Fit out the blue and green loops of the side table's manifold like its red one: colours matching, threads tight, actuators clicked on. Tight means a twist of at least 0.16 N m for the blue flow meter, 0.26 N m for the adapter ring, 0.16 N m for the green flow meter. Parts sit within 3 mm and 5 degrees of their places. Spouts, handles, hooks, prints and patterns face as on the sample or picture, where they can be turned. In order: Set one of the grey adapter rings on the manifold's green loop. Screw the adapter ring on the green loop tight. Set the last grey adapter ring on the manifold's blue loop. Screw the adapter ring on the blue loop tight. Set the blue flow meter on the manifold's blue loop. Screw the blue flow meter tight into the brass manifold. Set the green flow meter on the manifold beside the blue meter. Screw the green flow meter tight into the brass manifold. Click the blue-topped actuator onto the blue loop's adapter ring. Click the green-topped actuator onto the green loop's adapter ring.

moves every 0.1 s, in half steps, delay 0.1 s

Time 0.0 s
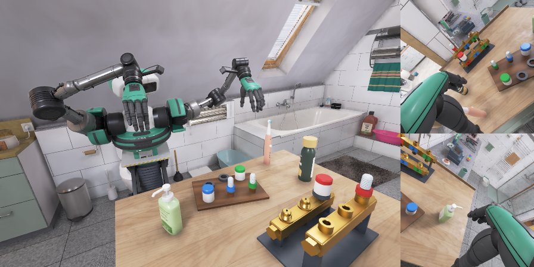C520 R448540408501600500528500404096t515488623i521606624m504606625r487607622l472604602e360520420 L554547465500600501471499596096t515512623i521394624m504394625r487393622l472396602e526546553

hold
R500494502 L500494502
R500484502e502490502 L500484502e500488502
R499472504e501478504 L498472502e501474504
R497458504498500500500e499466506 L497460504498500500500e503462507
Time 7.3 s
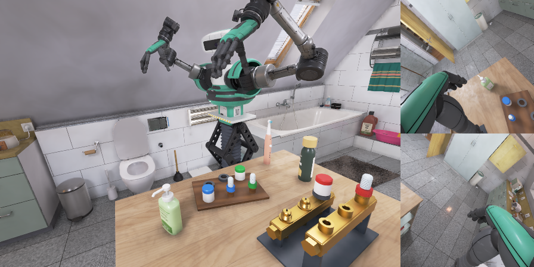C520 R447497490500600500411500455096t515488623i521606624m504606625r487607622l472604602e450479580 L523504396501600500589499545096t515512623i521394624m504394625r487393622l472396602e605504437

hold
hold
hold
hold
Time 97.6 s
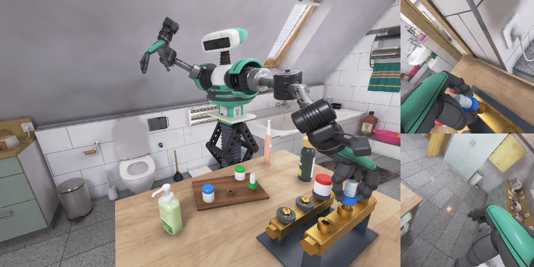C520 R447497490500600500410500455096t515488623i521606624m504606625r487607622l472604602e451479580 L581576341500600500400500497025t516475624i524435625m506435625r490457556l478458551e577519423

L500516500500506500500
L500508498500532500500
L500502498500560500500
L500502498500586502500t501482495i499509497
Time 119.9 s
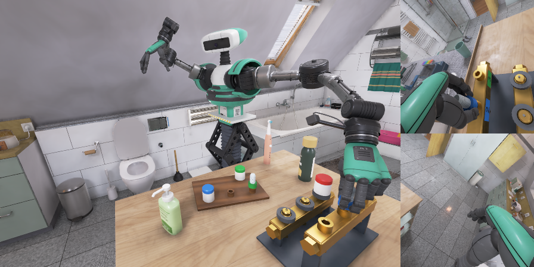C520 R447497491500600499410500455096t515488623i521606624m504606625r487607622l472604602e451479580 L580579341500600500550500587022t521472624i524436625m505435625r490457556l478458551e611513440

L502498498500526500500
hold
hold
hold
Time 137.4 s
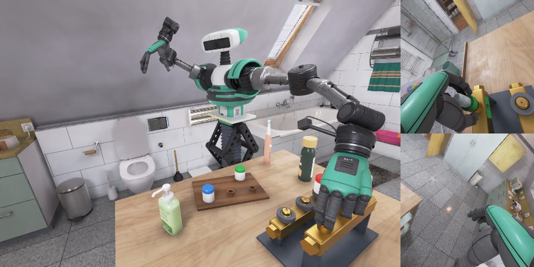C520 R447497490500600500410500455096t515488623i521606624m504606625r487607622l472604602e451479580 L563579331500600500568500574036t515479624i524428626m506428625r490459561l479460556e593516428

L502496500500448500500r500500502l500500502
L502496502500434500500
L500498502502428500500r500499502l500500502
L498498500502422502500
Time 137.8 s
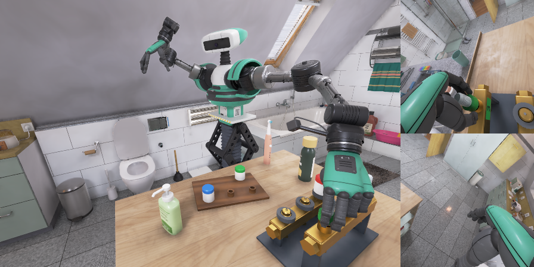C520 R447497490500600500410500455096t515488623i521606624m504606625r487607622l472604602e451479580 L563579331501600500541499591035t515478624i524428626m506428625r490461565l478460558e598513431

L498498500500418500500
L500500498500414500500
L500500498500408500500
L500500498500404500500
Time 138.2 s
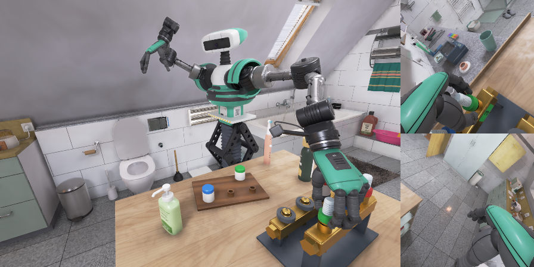C520 R447497490500600500410500456096t515488623i521606624m504606625r487607622l472604602e451479580 L563578331500600500484500599035t515478624i524428626m506428625r490460566l478460559e596511430

L500500500500404500500
L500500500502408500500
L500500500502420498500e403542476
L499502504502438498500t500496500i500506500m500504501
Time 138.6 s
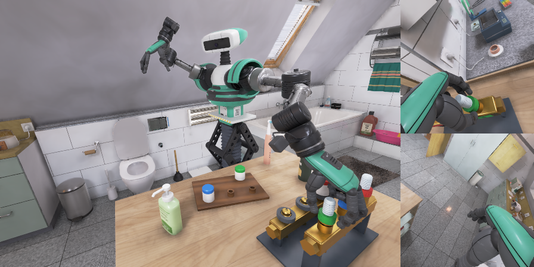C520 R447497490500600500410500455096t515488623i521606624m504606625r487607622l472604602e451479580 L563578330499600499425500567035t515478624i524428626m506428625r490460566l478460559e583521424

L497498504500468498500t500495500
L499502504502490500500t500498500i500507499m500505500
Lt500502500i500502500m500506500
L502500500500500500500m500506500
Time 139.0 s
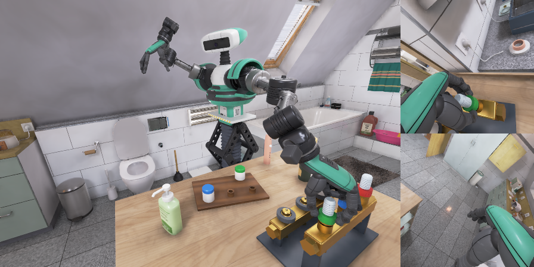C520 R447497490500600500410500455096t515488623i521606624m504606625r487607622l472604602e451479580 L563578331500600500410500543029t515476625i524433626m506432626r490460566l478460559e571524422

Lt500497499i500502499m500501499
Lt500491499i500504499m500501499r500500499l501500499
Lr500500497l501500497
L500498500500510500500m500502499
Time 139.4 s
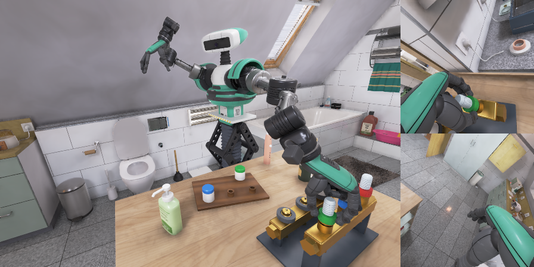C520 R447497490500600500410500455096t515488623i521606624m504606625r487607622l472604602e451479580 L563578331500600500410500543028t515477624i524434625m506434625r490460566l478460559e571524422

L500498500500534500500i499504499r500500497
L500500500500560500500r500500497l500500498
L502500500500580500500t501494499m500503499l500500498
L500498502500590502500t501493498r500500497l500500498
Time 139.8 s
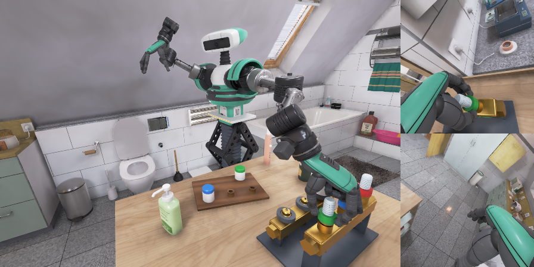C520 R447497490500600500410500455096t515488623i521606624m504606625r487607622l472604602e451479580 L563578331501600500422501563027t515475625i524434626m506433625r491460562l479460556e581522424

L500500502500594502500t501492498i499505499m500504499l500499498
L500500502500594500500t501492498r499499497l500499498
L500500502500590500500i499506498l500499498
L500500502500586502500i499507498r500499498l500499498e526496515
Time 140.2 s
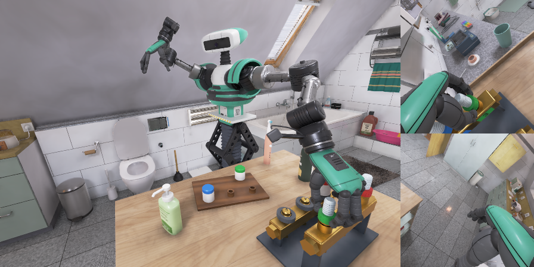C520 R447497490500600500410500455096t515488623i521606624m504606625r487607622l472604602e451479580 L563578331501600500478500598027t516474624i524433626m507433626r490460559l479459553e595512429

L500498500498580502500r500499498
L500500502498576500500
L500500502500572500500t500496499i500503499m500502499
L500500500500568500500t499500500i501500500m500501500r500501501l500500501
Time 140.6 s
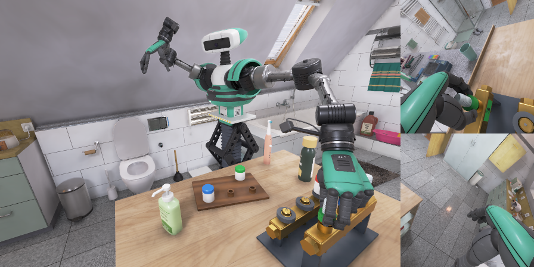C520 R447497490500600500410500455096t515488623i521606624m504606625r487607622l472604602e451479580 L563579331501600500536500593026t516474624i524433625m507433626r490458557l478458552e598512431

L500498502500552502500t500501500i500499500m500499500
L500498502500528502500t500502500i500498500m500498500
Lt500502500i499498500m500498500
Lt500503500i500498500m500497500
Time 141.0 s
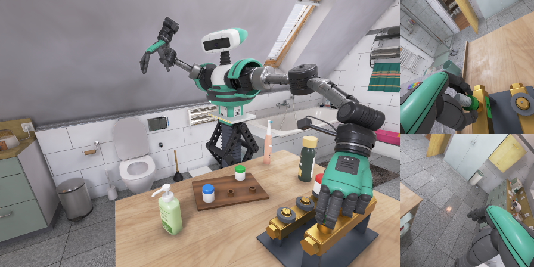C520 R447497490500600500410500455096t515488623i521606624m504606625r487607622l472604602e451479580 L563579331500600500567500574030t516475624i524431626m506431626r490459558l478458552e594516428

Lt500501500
L500498500500484500500t500501500i500498500
L500500500500460500500i500499500m500499500r500500503l500500502
L500500500500440500500r500501504l501503503
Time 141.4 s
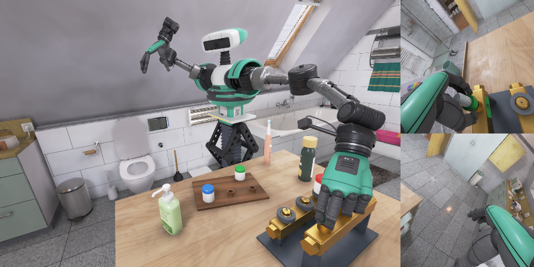C520 R447497490500600500410500455096t515488623i521606624m504606625r487607622l472604602e451479580 L563579331500600500565500576034t516477624i524429626m507429626r490459558l478458552e594516429

L500498502500430500500l500501503
L498498502500426500500t499501500r500501503
L498498500502420500500l500500502
L498500498502416500500r500500502
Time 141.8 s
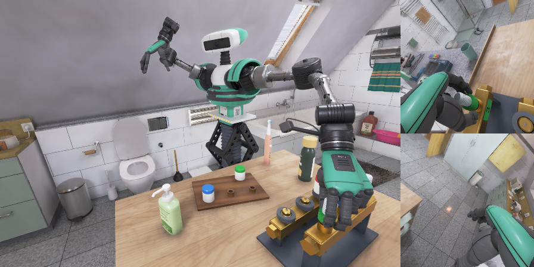C520 R447497491500600500410500455096t515488623i521606624m504606625r487607622l472604602e451479580 L563579331500600500522500597035t516478624i524428626m507428626r490460562l478460556e599511431

L498500498500410500500r500500502
L500498498500406500500l500500502
L502498498500404500500r500500502
L502500500500406500500r500499501
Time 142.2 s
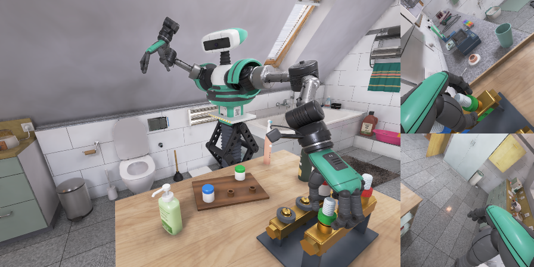C520 R447497490500600500410500456096t515488623i521606624m504606625r487607622l472604602e451479580 L563578331500600500460500591036t515478624i524428626m507428626r490461564l478460557e593514428

L500502502502414498500r500499501l501501501
L500502502502426498500t500499500i500503499m500503499
L497502504502452498500t500495500i500506499m500506499
Li500505500
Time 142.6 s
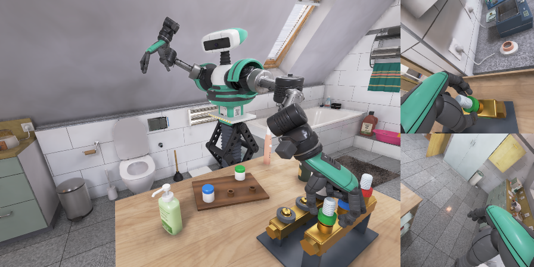C520 R447497490500600500410500455096t515488623i521606624m504606625r487607622l472604602e451479580 L563578330500600499414500551035t515478624i524429625m507429626r490460566l479461559e576524423

Li500503500m500505500
L502500502500500500500t500501500i500504500m499500500
Lt500498500i500501500m500501500
Lt500493499i499502500m500502499r500500499l500499499
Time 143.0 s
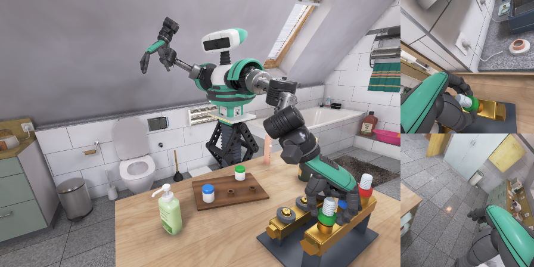C520 R447497490500600500410500455096t515488623i521606624m504606625r487607622l472604602e451479580 L563578331500600500410500544028t515476624i524433625m506433626r490460566l479461559e571525422

Lm500503499r500500497l500500497
L500500500500502500500t500495499m500502499
L502500500500522500500t500495499m500503499r500500497l500500497
L502500500500548500500r500500497l501499498
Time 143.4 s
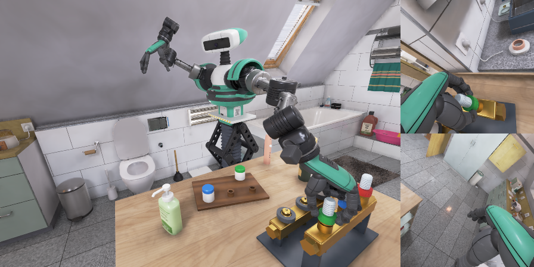C520 R447497490500600500410500455096t515488623i521606624m504606625r487607622l472604602e451479580 L563578331500600500410500544027t515474624i524433626m506433625r490460563l479461557e572525422

L502500500500570500500t500494499i500503499l501499498
L502500500500586502500t500493498r500499497l500499498
L500500502500594502500t500492498i500503499m500503499l500500498
L500500502500594500500r500499497l500500498e560456526
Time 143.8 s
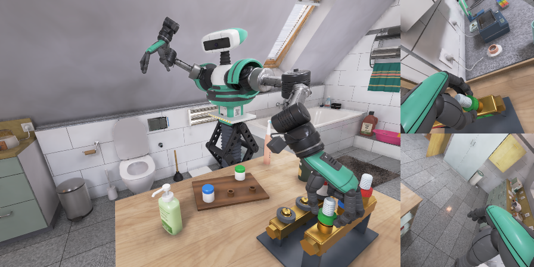C520 R447497491500600500410500455096t515488623i521606624m504606625r487607622l472604602e451479580 L563578331500600500440500580027t515475624i524434625m506433625r491460560l479460554e588518426

L500500500500592500500i499504499l500499498
L500500500500588502500m500504499r499499498
L500500502500584502500
L500500500498578502500
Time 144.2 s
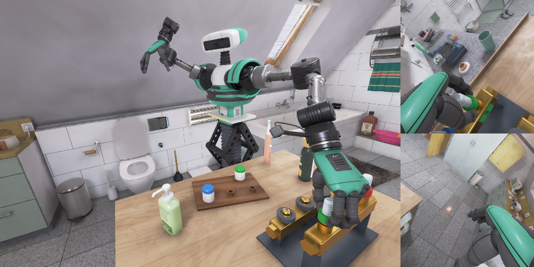C520 R447497490500600500410500455096t515488623i521606624m504606625r487607622l472604602e451479580 L563578331501600501502499600026t515474624i524433625m506433625r490459557l478459552e597511431

L500500500498574500500t500496499i500504499m500503499r500499499
L500500500498570500500t500499500i500501500m500501500r501500500
L500500500500562500500t500501500i500499500m500499500
L500498500500540502500t500501500i500499500m500499500r500501500
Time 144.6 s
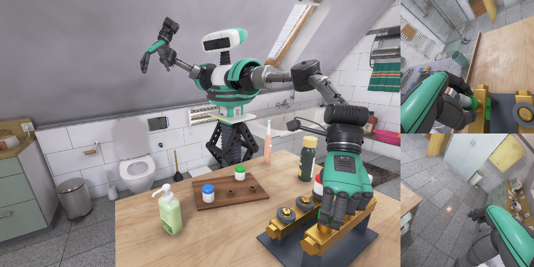C520 R447497490500600500410500455096t515488623i521606624m504606625r487607622l472604602e451479580 L563579331501600500553500585027t515474624i524432625m506432625r490458557l478459552e597514430

Lt500502500i500498500m500498500
Lt500502500i500497500m500498500
Lt500502500m500498500
L500500502500496500500m500498500r500501502l500501502
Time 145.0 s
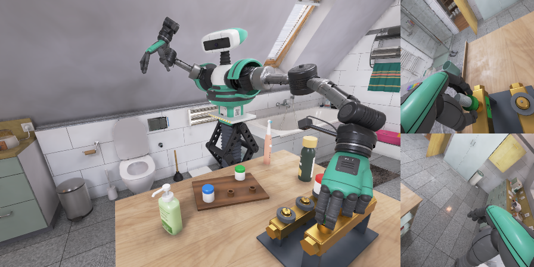C520 R447497490500600500410500455096t515488623i521606624m504606625r487607622l472604602e451479580 L563579331500600500567500574031t515476624i524430625m506430626r490459557l478459552e594516428

L500500500500474498500r500500504l500501504
L500500500500450498500t500501500r500501503l500501503
L500498500500434500500r500500506l501502503
L500498502500428502500l501502503
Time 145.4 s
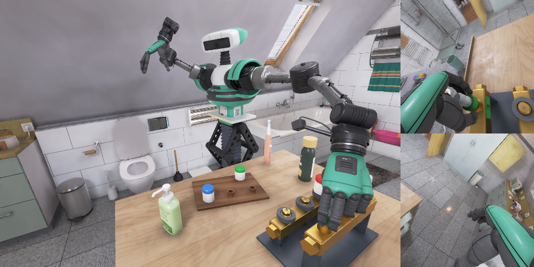C520 R447497490500600500410500455096t515488623i521606624m504606625r487607622l472604602e451479580 L563579331501600500553499585034t515477624i524428625m506428626r490459560l478460555e597514430

L498498502500424502500r500500504
L498498500502420502500r500500502
L498498498500414500500l500500501
L500500498500410500500r500500501
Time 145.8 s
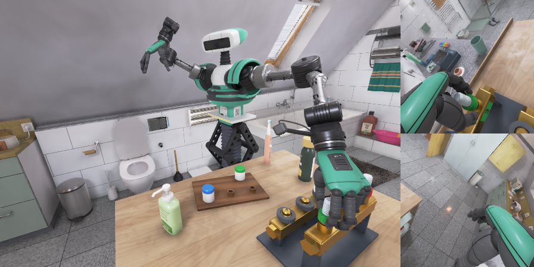C520 R447497491500600500410500455096t515488623i521606624m504606625r487607622l472604602e451479580 L563578331500600501501499600035t515478624i524428625m506428626r490460565l479462558e598510431

L500500498500408500500l500499501
L502500498502406500500
L500500500502410500500l500499501
L500502502502420498500
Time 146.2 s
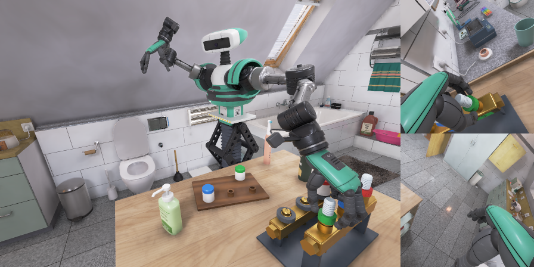C520 R447497490500600500410500455096t515488623i521606624m504606625r487607622l472604602e451479580 L563578331499600500439500579035t515478624i524428625m506428626r490460566l479461559e588518426

L500502502502438498500t500496500i500505500m500505500
L497502504502468498500
L499500504500490500500t500499500i500505500m500506500
Lt500502500i500505500m500506500
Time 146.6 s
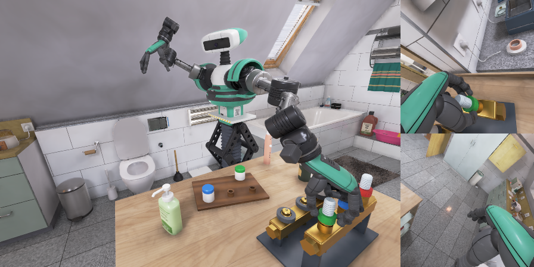C520 R447497490500600500410500455096t515488623i521606624m504606625r487607622l472604602e451479580 L563578331500600500411500546029t515476624i524432625m506432626r490460566l478461559e573526422

L502500500t500499500i499502500m500501499
Lt500493499i499503499m500502498r500500499l501500499
Lt501490498i499503498m500502498r500500497l501500497
Lm500503499
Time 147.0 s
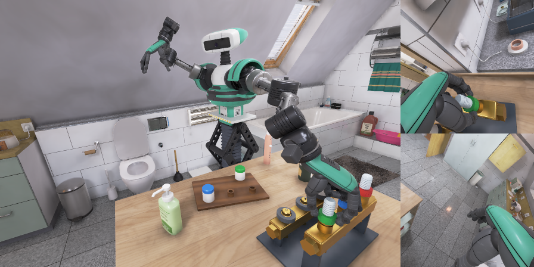C520 R447497490500600500410500455096t515488623i521606624m504606625r487607622l472604602e451479580 L563578331500600500411500546028t515476624i524434626m506434625r490460566l479461559e573526422

L500500500500510500500i499505499m500504499r500500497
L500498500500534500500t501493499r500500497l500500498
L500498500500560500500t500495500i500504500m500503500l500500498
L500500500500578500500r500500497l500500498
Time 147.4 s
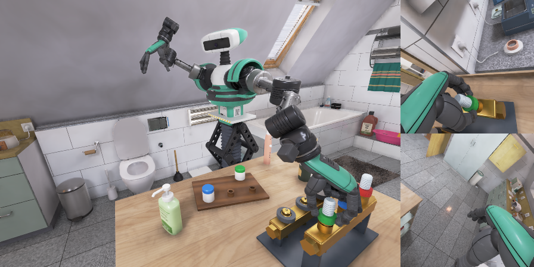C520 R447497490500600500410500455096t515488623i521606624m504606625r487607622l472604602e451479580 L563578331500600500416500555026t515475624i523434625m506434625r491460562l479461556e577524423

L500500502500588500500t500494499l500499498
L500500502500592500500t500493498m500503499r499499498e566444529
L500500502500592502500t500492498i499505498l500499498
L500500502500590502500m500504498r500499498
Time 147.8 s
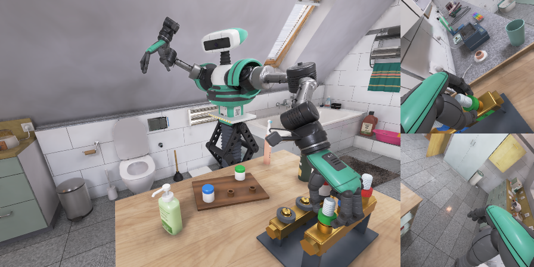C520 R447497491500600500410500455096t515488623i521606624m504606625r487607622l472604602e451479580 L563578331501600500463500593026t516475624i524433626m506434626r490460559l479460554e593513428

L500500502500586502500m500505498r500499498l500499498
L500500502500580500500
L500500502498576500500t499494499i499506499
L500500502498572500500t500497499i500503499m500502499
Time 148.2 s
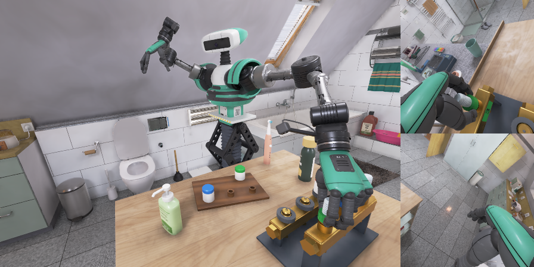C520 R447497490500600500410500455096t515488623i521606624m504606625r487607622l472604602e451479580 L563579331501600501525499597026t516474624i524433625m506434625r490459557l478459552e598510431

L500500500500568502500t500501500i500499500m500499500r500500501l500501501
L500498500500550502500
L498498502500524502500t500502500i500499500m500499500
L498498502500506500500t500502500i500498500m500498500
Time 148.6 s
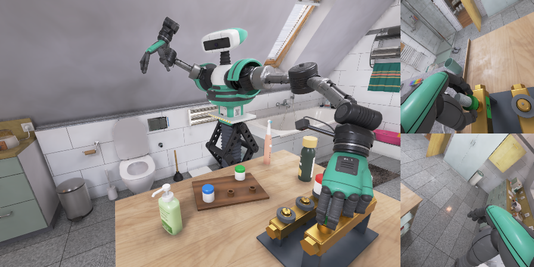C520 R447497490500600500410500455096t515488623i521606624m504606625r487607622l472604602e451479580 L563579331500600500566500575028t516475624i524431625m506432625r490459558l478459552e594515428

Lt500503500i500498500m500497500
Lt500501500i500498500
L500500500500482500500t500501500m500497500r500501501l501500501
L502500500500458500500r500500502l501501504
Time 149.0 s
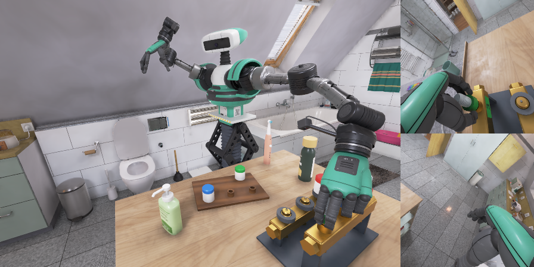C520 R447497491500600500410500455096t515488623i521606624m504606625r487607622l472604602e451479580 L563579331500600500568500574033t516477624i524429625m506430625r490459558l478460552e593516428

L502498500502438500500m500499500r500500502
L500498502502430500500i499500500r500501506l500500502
L498498502500426502500t499501500l500500502
L498500500500422502500
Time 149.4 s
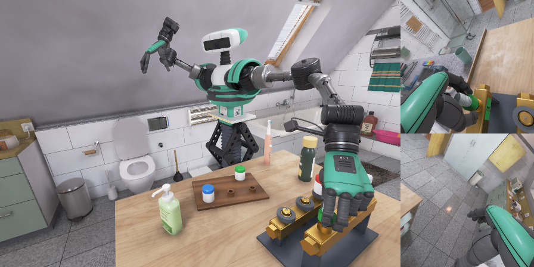C520 R447497490500600500410500455096t515488623i521606624m504606625r487607622l472604602e451479580 L563579331501600501534499594034t516477624i524429625m506428625r490459561l479460556e598511431

L498500498500418500500r500500502l500500502
L500500498500414500500l500500502
L500498498500408500500
L500498498500406500500
